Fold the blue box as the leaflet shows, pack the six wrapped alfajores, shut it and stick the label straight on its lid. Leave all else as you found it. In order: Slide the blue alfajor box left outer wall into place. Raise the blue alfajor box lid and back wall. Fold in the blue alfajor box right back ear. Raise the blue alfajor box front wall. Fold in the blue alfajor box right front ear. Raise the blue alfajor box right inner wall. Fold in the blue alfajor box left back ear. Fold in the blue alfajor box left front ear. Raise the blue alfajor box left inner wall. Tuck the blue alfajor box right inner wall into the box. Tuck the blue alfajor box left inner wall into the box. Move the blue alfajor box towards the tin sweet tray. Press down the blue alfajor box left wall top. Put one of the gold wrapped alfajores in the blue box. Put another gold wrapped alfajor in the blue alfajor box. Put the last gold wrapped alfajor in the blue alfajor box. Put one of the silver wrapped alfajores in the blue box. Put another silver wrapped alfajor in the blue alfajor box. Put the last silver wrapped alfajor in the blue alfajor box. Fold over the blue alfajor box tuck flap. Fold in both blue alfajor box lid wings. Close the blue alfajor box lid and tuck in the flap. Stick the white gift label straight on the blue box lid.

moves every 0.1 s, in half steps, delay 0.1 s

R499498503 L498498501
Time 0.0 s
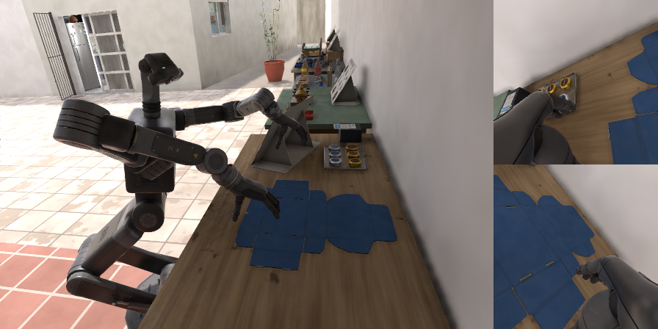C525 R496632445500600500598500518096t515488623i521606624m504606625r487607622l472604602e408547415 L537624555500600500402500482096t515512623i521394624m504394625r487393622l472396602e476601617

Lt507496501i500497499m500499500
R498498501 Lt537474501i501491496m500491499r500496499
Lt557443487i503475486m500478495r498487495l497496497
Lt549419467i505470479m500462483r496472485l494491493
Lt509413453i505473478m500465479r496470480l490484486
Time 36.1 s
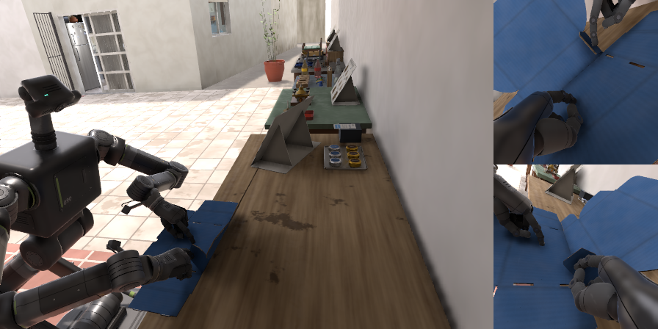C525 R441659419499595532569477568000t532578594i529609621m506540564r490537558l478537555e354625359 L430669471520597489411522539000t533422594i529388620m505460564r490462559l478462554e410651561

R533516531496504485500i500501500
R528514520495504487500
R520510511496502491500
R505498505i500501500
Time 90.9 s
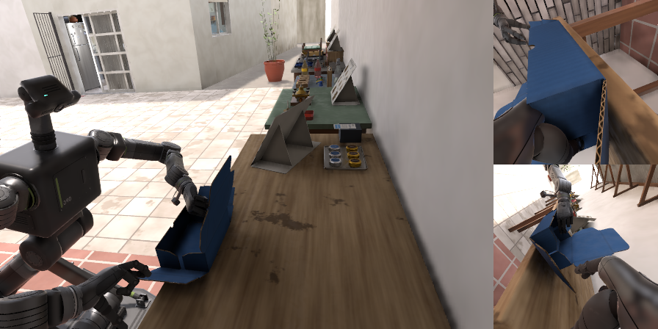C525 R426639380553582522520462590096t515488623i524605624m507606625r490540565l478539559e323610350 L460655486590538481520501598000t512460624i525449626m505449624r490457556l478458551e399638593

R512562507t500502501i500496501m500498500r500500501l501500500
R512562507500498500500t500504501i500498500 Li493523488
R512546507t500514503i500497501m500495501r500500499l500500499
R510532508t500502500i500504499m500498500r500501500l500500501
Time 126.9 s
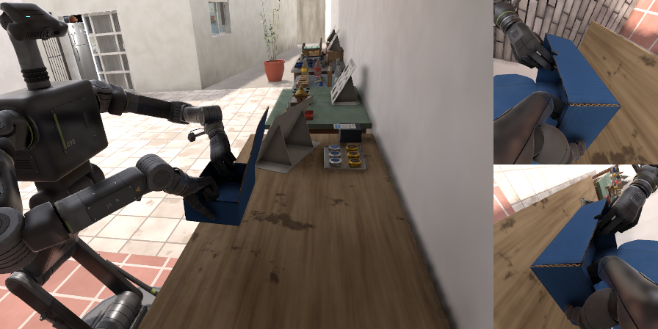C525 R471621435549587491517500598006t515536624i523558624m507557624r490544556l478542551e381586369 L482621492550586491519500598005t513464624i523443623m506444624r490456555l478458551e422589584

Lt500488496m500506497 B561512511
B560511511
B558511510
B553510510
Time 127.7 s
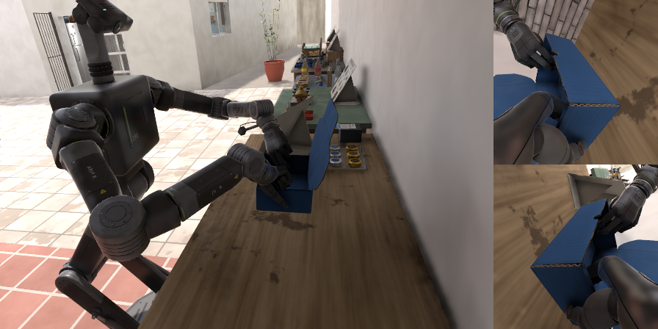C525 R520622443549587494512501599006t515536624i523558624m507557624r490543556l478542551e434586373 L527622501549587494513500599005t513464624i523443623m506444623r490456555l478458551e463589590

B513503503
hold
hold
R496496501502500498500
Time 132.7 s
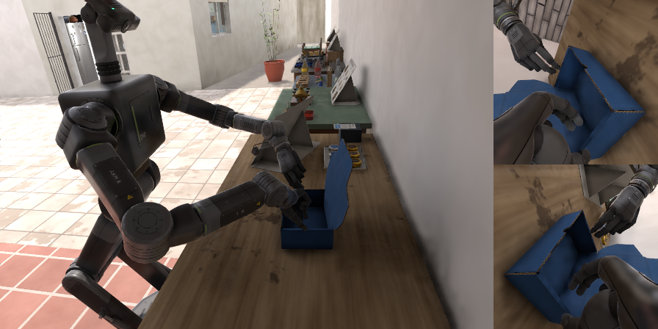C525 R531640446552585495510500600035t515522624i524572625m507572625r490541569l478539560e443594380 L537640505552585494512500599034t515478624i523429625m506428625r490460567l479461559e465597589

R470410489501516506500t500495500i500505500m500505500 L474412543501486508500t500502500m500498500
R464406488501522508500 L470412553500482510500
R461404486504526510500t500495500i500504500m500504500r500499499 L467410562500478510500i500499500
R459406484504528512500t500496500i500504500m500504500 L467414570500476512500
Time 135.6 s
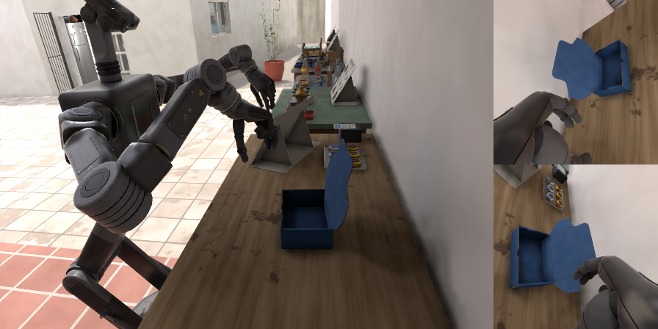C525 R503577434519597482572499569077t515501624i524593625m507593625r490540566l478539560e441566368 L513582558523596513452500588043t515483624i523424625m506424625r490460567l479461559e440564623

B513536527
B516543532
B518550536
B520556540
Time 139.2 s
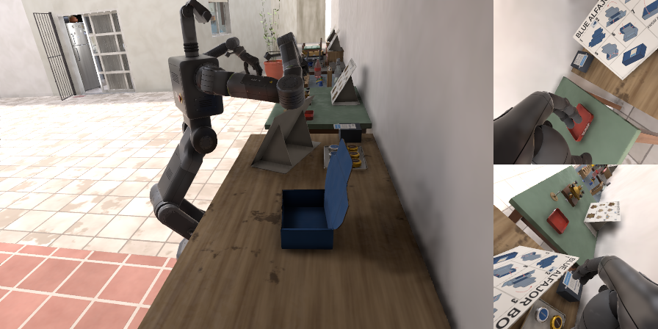C525 R557577625525596493529500596077t515501624i524593625m507593625r490540566l478539560e536566536 L505582738514597522415501553043t515483624i523424625m506424625r490460567l479461559e409564757

E499500
E486502
E459505
E425509
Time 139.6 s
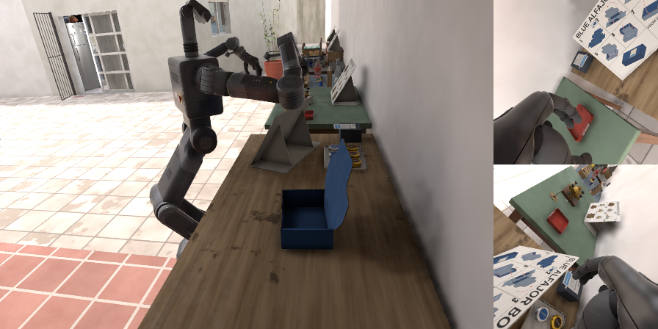C525 R557577625525596493529500596077t515501624i524593625m507593625r490540566l478539560e536566536 L505582738514597522415501553043t515483624i523424625m506424625r490460567l479461559e409564757

E393513
E369516
E358517
E359517
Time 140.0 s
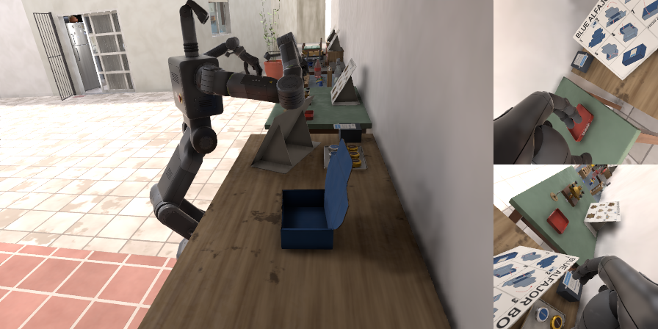C525 R557577625525596493529500596077t515501624i524593625m507593625r490540566l478539560e536566536 L505582738514597522415501553043t515483624i523424625m506424625r490460567l479461559e409564757

E375515
E403512
E439507
hold
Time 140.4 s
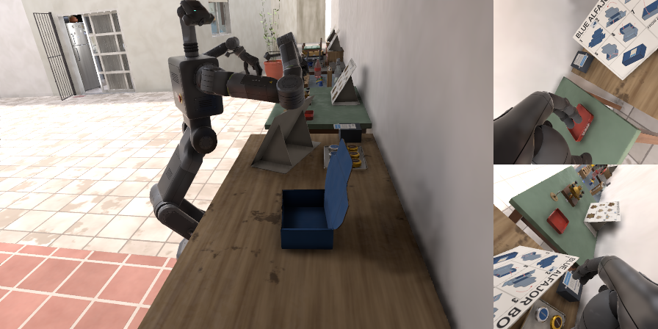C525 R557577625525596493529500596077t515501624i524593625m507593625r490540566l478539560e536566536 L505582738514597522415501553043t515483624i523424625m506424625r490460567l479461559e409564757

hold
hold
hold
hold
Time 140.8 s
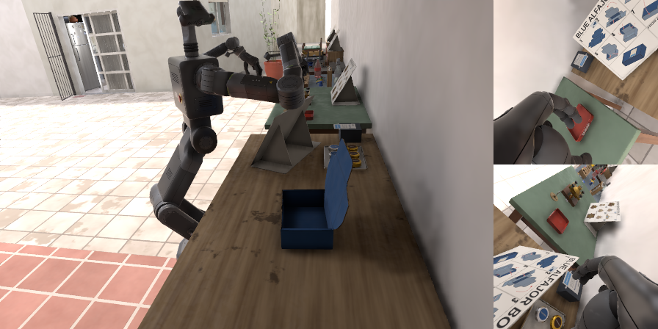C525 R557577625525596493529500596077t515501624i524593625m507593625r490540566l478539560e536566536 L505582738514597522415501553043t515483624i523424625m506424625r490460567l479461559e409564757

hold
R531518478499504498500
R560538457500508497500
R580552440499510496500
R582552439499510496500 L500498497
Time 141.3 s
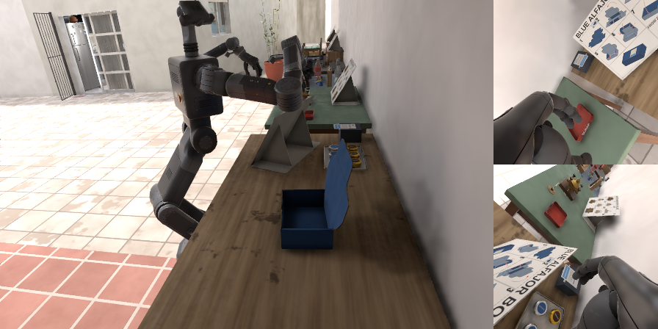C525 R564582620526596492532500595077t515501624i524593625m507593625r490540566l478539560e534567533 L505582738514597522415501553043t515483624i523424625m506424625r490460567l479461559e409564757

R579552441499510496500
R579552441499512496500
R577552443499512496500
R578550444496510495500
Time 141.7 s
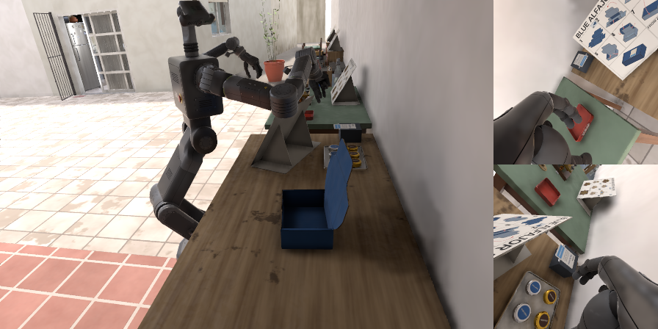C525 R580592608528595489538500592077t515501624i524593625m507593625r490540566l478539560e528570525 L505582738514597522415501553043t515483624i523424625m506424625r490460567l479461559e409564757

R578550444496510495500
R578550444499510496500
R577550443499512496500
R572548446499510496500
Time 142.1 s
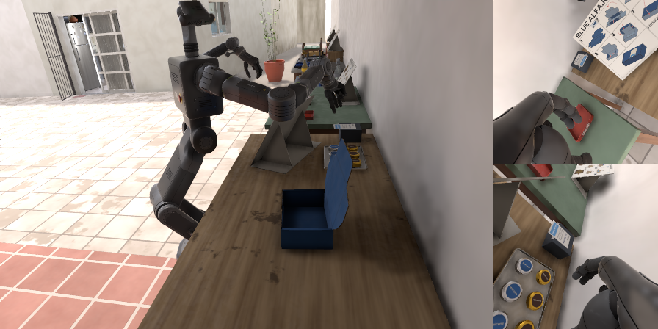C525 R596602597529595486545500589077t515501624i524593625m507593625r490540566l478539560e526572523 L505582738514597522415501553043t515483624i523424625m506424625r490460567l479461559e409564757

R546530465499506496500
R519512485
R502498499
hold
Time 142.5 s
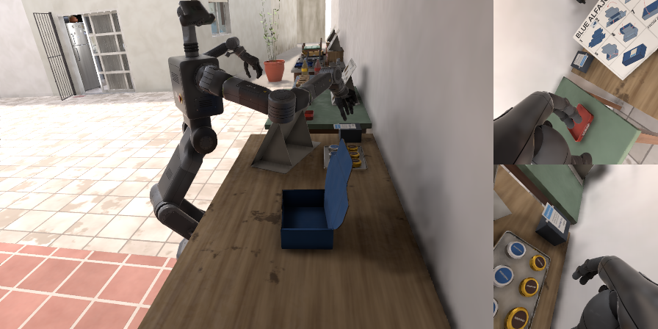C525 R604608591530594484548500588077t515501624i524593625m507593625r490540566l478539560e526574523 L505582738514597522415500553043t515483624i523424625m506424625r490460567l479461559e409564757

hold
hold
hold
R498498501
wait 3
R498498501
R498504504e503492500
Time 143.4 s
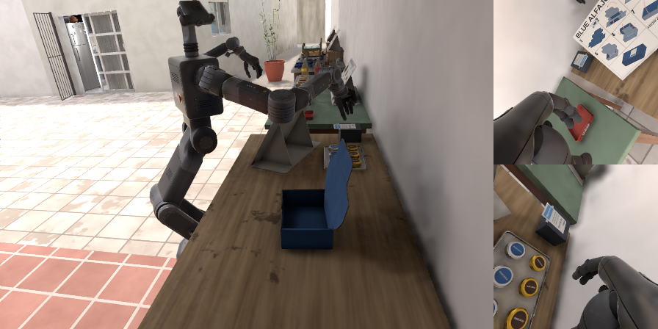C525 R604608592530594484548499588077t515501624i524593625m507593625r490540566l478539560e526574523 L505582738514597522415500553043t515483624i523424625m506424625r490460567l479461559e409564757

R498514510500498503500e505492503
R497526515501494504500e507492505
R498538523503492507500e508496509
R497548525505492506500e508496509
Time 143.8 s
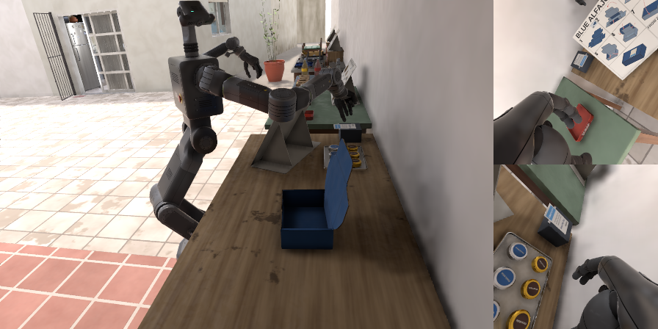C525 R603611593529594484547500588077t515501624i524593625m507593625r490540566l478539560e526573524 L505582738514597522415500553043t515483624i523424625m506424625r490460567l479461559e409564757

R497558525505492506500e513490513
R498564523505492506500e513488513
R499568518505492506500e515488516
R502570512505494506500e513490516
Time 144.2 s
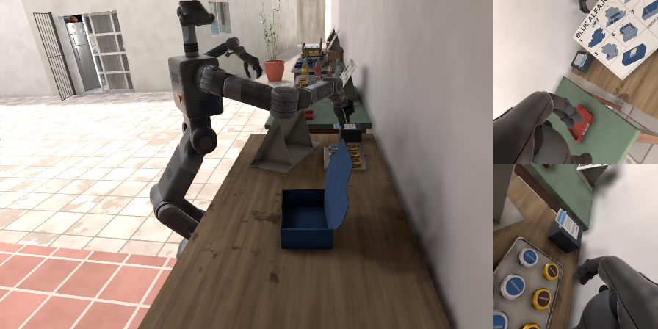C525 R603622599525596489542500591077t515501624i524593625m507593625r490540566l478539560e529572526 L505582738514597522415500553043t515483624i523424625m506424625r490460567l479461559e409564757

R504572502504498505500e517484517
R508568491e515482516
R512564480500504500500e515480516
R517556471497506497500e511482514
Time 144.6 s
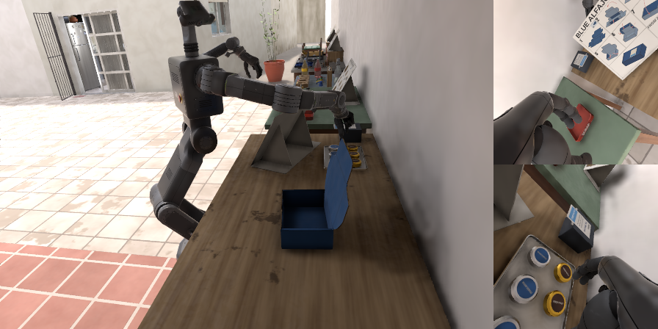C525 R604636600522597491540499592077t515501624i524593625m507593625r490540566l478539560e531569529 L505582738514597522415500553043t515483624i523424625m506424625r490460567l479461559e409564757

R523548461498506494500e511482514
R526540456497508493500e510482512
R525532451495508491500e508480509
R525524454495508491500e506484508
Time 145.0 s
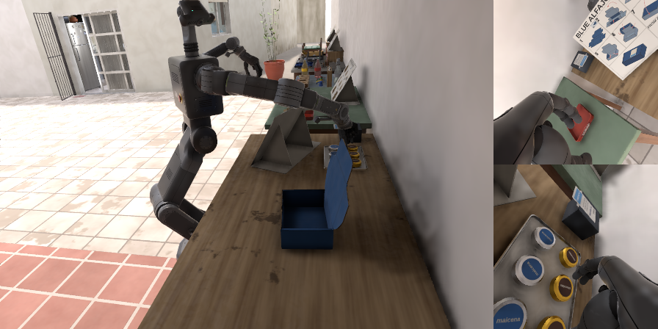C525 R608646593524596489543499590077t515501624i524593625m507593625r490540566l478539560e534565532 L505582738514597522415500553043t515483624i523424625m506424625r490460567l479461559e409563757

R520514458495506491500e504486505
R516510466495506494500e504492505
R511504476496504495500e504492505
Re503496503
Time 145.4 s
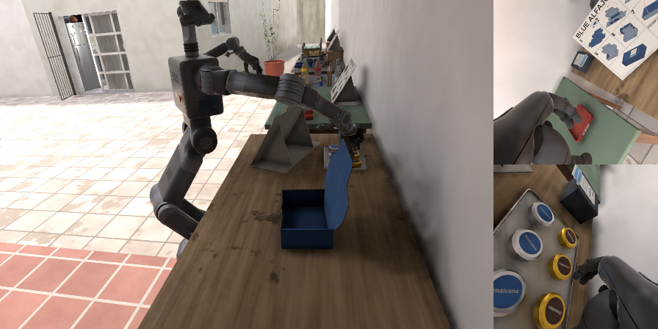C525 R613650585529595485548500588077t515501624i524593625m507593625r490540566l478539560e535563533 L505582738514597522415501553043t515483624i523424625m506424625r490460567l479461559e409563757

R502498496499500498500
hold
hold
hold
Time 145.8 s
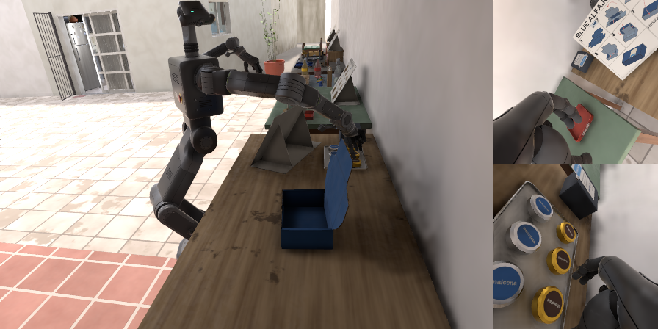C525 R614650583530594483548500588077t515501624i524593625m507593625r490540566l478539560e535562534 L505582738514597522415500553043t515483624i523424625m506424625r490460567l479461559e409564757

R496522498t500501500i500499500m500499500
R495546497t500502500i500498500m500498500
R495556497t500505500i500497500r500500499
R500544497t500503500m500498500
R500528497t500503500i500498500
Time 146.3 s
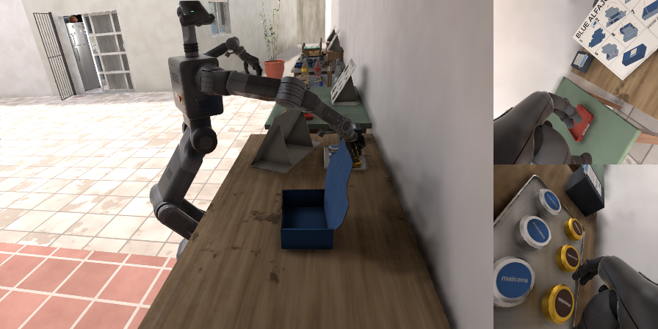C525 R613657583530594483548500588074t515503624i524591625m507591625r490540566l478539560e535567535 L505582738514597522415500553043t515483624i523424625m506424625r490460567l479461559e409564757

R499516498t500507500i500495500m500495500r500500499l501500499
R498504501t500502500i500499500m500499500r500500501l501500500
Rt500499500i500499500m500499500r500500501
hold
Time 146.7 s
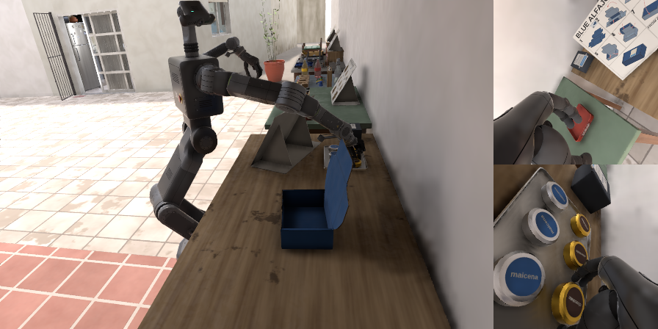C525 R613662582530594483548500588064t515508624i524587625m507588625r490540566l479539559e535571536 L505582738514597522415500553043t515483624i523424625m506424625r490460567l479461559e409564757

R499498498t500503500i500497500m500497500
Rt500503500i500499500m500499500
Rt500508500i500496500m500497500r500500498l500500499
Rt500501500i500499500m500499500r500501500l500501500
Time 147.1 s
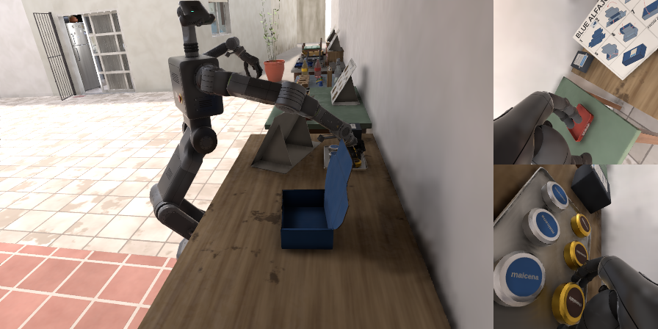C525 R614662583530594483548500588063t515509624i524586625m507587625r490540566l479539560e535571536 L505582738514597522415500553043t515483624i523424625m506424625r490460567l479461559e409564757

Rt500505500i500496500m500497500r500500499l500500499
Rt500499500i500499500r500500501l500500501
Rt500502500i500497500m500498500
Rt500499500i500495500m500495500
hold
Rt500503500i500499500m500499500l500500499
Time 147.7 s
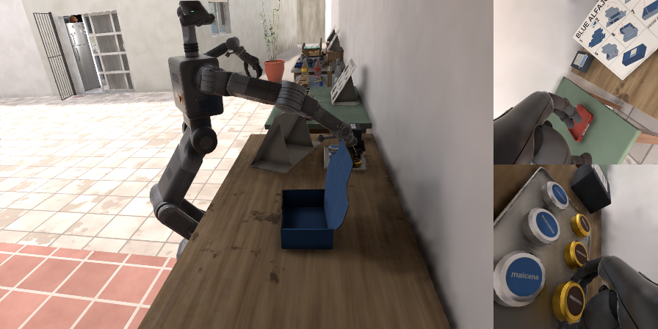C525 R613662582530594483548500588056t515512624i524582625m507583625r490540566l478539560e535571536 L505582738514597522415500553043t515483624i523424625m506424625r490460567l479461559e409564757

Rt500511499i499498500m500499499r500500498l501500498
Rt501517498i499496500m500496499r500500497l501500497
Ri499493499r500500497
Rt501514498i499490499m500493499r500500497l501500497
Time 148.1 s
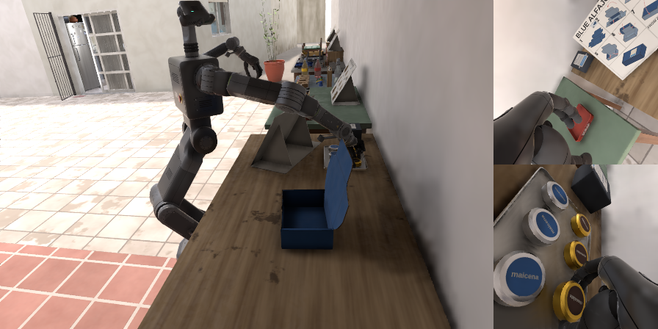C525 R613662582530594483548500588052t515515624i524582626m507581625r490540565l479539558e535571536 L505582738514597522415500553043t515483624i523424625m506424625r490460567l479461559e409564757

Ri499489499m500492499r500500497
R500490500r500500497l501500498
R500478500t501514498m499494499r500500497l500500498
R499458498
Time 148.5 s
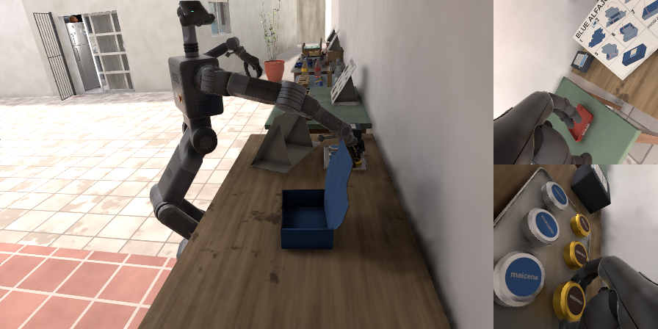C525 R614661583530594483548500588049t515515624i524580625m507579625r490540561l479539555e535571536 L505582738514597522415500553043t515483624i523424625m506424625r490460567l479461559e409564757

R495442497i500491499r500501497l500500498
R485426479e487444464
R472426456
R459438430501502504500m500495499r500501499l500501499
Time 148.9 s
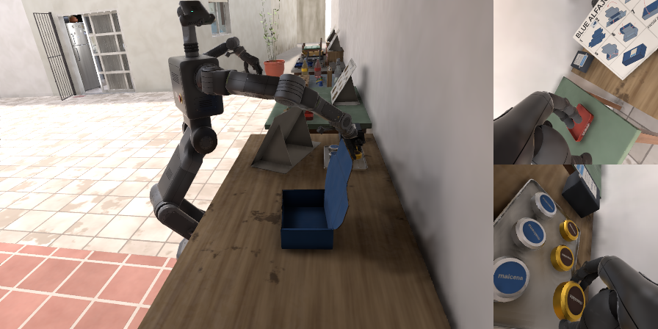C525 R612650580530594483548500588049t515515624i524580625m506579625r490540558l479539553e534563532 L505582738514597522415500553043t515483624i523424625m506424625r490460567l479461559e409564757

R452456415503506510500
R448470403508510519500
R443476402509512524500i499491499r499501499l500501499
R433482405509512524500
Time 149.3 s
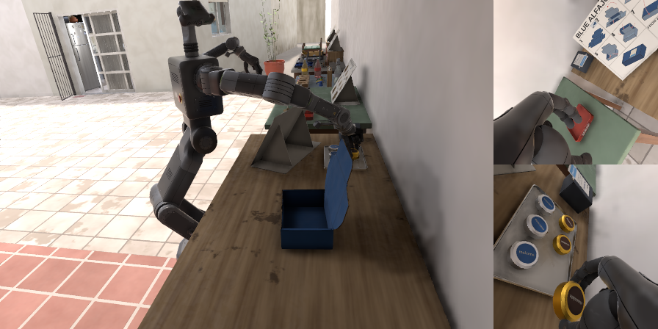C525 R603642564522596485552501585049t515515624i524580625m506579625r490541557l478540552e524558518 L505582738514597522415500553043t515483624i523424625m506424625r490460567l479461559e409564757

R423484418509510521500
R408488438507508518500r500501499l500501500
R396490451505506516500
R386490461504504512500
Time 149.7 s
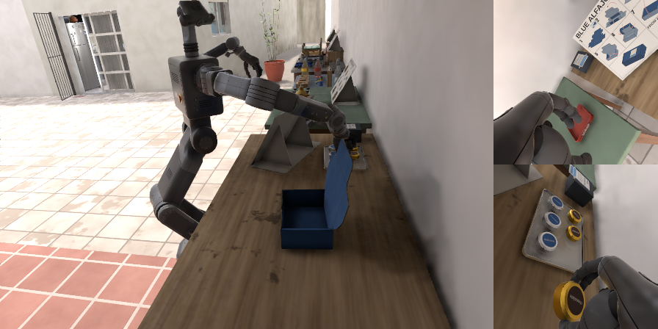C525 R587639549508599489557504582049t515515624i524580625m506579625r490542556l478542551e509558506 L505582738514597522415500553043t515483624i523424625m506424625r490460567l479461559e409564757

R383492466504504512500
R384492471503504510500e392510462
R382494469504504512500e390514468
R389494464505504509500e386512474
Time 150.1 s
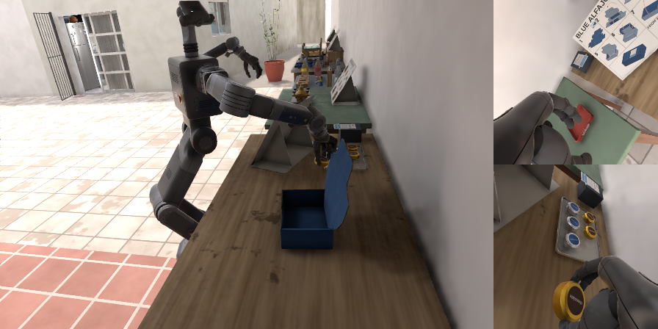C525 R564638542501600492559506580049t515515624i524580625m506579625r490543556l478542551e489559496 L505582738514597522415501553043t515483624i523424625m506424625r490460567l479461559e409564757

R398494457503504507500e390502481
R423498446502506506500e407504490
R448498436500508503500
R478498422495512491500
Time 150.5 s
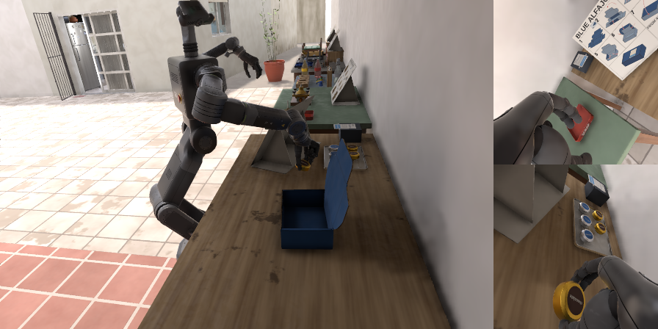C525 R545637533497600494562506578049t515515624i524580625m506579625r490543556l478542551e468560492 L505582737514597522415501553043t515483624i523424625m506424625r490460567l479461559e409564757

R495500411489516480500
R507502410483520473500
R509504413480522472500
R510504414480520472500e455508505
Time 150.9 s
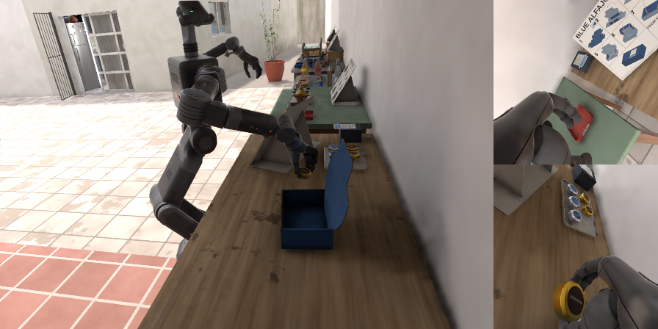C525 R545638516509599486571503571049t515515624i524580625m506579625r490543556l478542551e455561492 L505582737514596522415501553043t515483624i523424625m506424625r490460567l479461559e409564757

R512506410480518475500e462516507 Le504504499
R511508412485512481500
R511510419
R509520428
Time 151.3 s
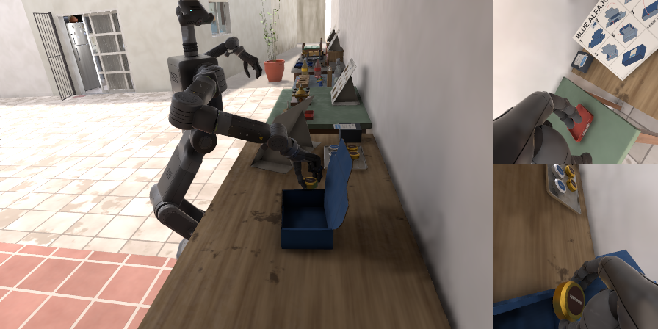C525 R547639498521594474578500563049t515515624i524580625m506579625r490543556l478542551e448564494 L505582738514597522415501553043t515483624i523424625m506424625r490460567l479461559e410564757

R509522444
R506514469
R503504487
hold
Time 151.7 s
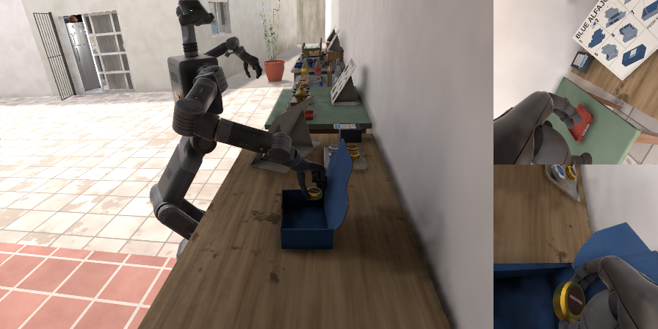C525 R548643488522594474578499563049t515515624i524580625m506579625r490543556l478542551e450569494 L505582737514596522415500553043t515483624i523424625m506424625r490460567l479461559e410564757

hold
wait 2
R503498503
R504498502
hold
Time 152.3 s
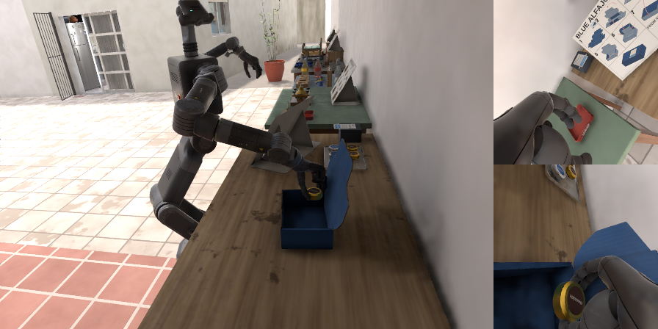C525 R548643488522594474578500563049t515515624i524580625m506579625r490543556l478542551e450569494 L505582737514596522415500553043t515483624i523424625m506424625r490460567l479461559e410564757

hold
R503498503
hold
Rt502514498i498491499m500495499
R500520503
R498558501
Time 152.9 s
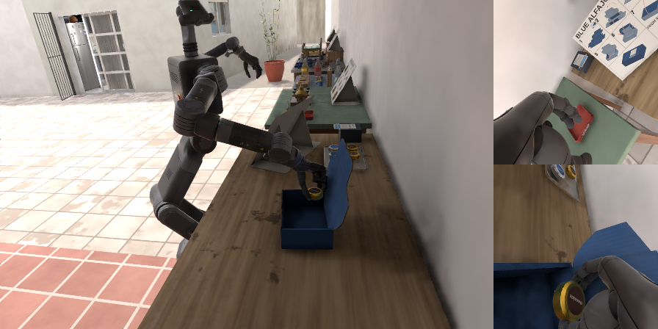C525 R549643488522594474578500563049t515515624i523580625m506579625r490543556l478542551e450569494 L505582737514596522415501553043t515483624i523424625m506424625r490460567l479461559e410564757

R498582501
R500576500
R501556502
R501540502
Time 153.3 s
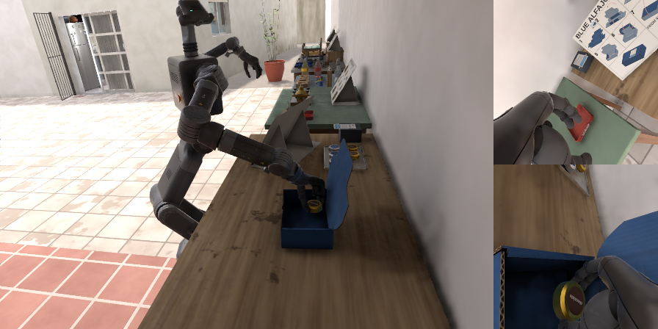C525 R548657488521594474578500563050t516515624i523580625m506579625r490543556l478542551e453575495 L505582737514596522415501553043t515483624i523424625m506424625r490460567l479461559e410564757

R500524503
R500512503
R500504500t500507500i500495500m500497500
Rt499500500i500499500m500499500
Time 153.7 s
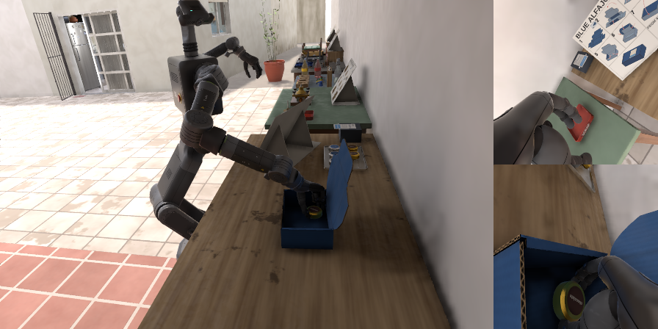C525 R548662488522594474578500563050t516515624i523581625m506579625r490543556l478542551e454579496 L505582737514596522415501553043t515483624i523424625m506424625r490460567l479461559e410564757

R501498502t500499500i500501500m500501500
Rt500499500i500502500m500502500
Rt501499500i500502500m500503500
Ri500502500
Rt500496500i500504500m500505500r500499501l500499501
Rm500505500r500497503l500500503
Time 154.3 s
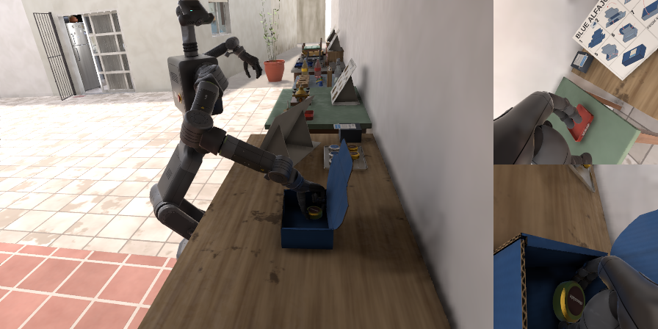C525 R548662488522594474578500563055t516512624i523583625m506581625r490543556l478542551e454580496 L505582737514596522415501553043t515483624i523424625m506424625r490460567l479461559e410564757

R501496502i500501500m500505500r500498506l500499504
Rl501498506
R501482502r500500503
R501458502r500500502l501500502
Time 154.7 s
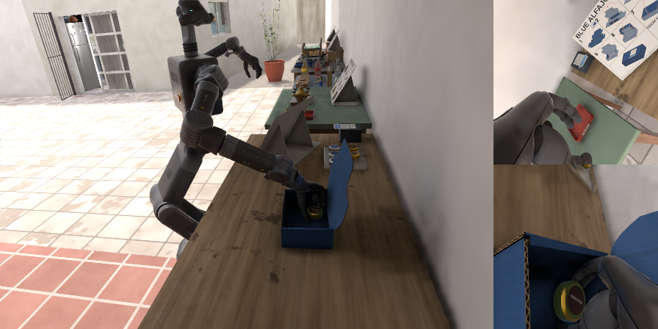C525 R548662488522594474578500563063t515509624i523586625m506586625r490540561l478540556e454579496 L505582737514596522415501553043t515483624i523424625m506424625r490460567l479461559e410564757

R501432502r500500502l500500502
R501414502m500499500r500500502
R499416511t500498500i500502500m500501500r500500502
R497428531r500500502l501499501
